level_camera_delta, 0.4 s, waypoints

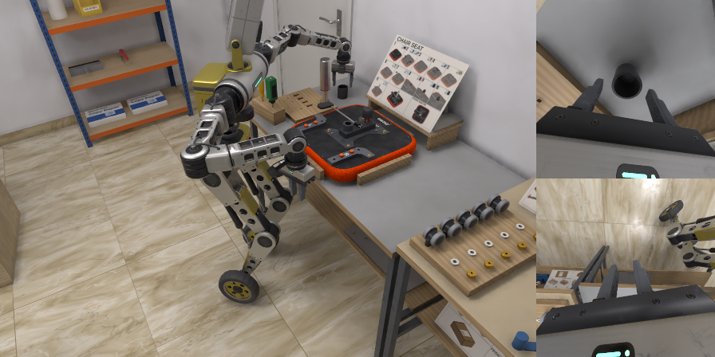R 30 919 1068, 1 100 1, -69 0 72, 26. L 312 1050 2076, 0 100 0, 94 0 -34, 75. Base. Camera 1127, -4 62 78, 100 7 0

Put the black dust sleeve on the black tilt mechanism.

R499500500500500501500 L503528501500501500489 B500500500
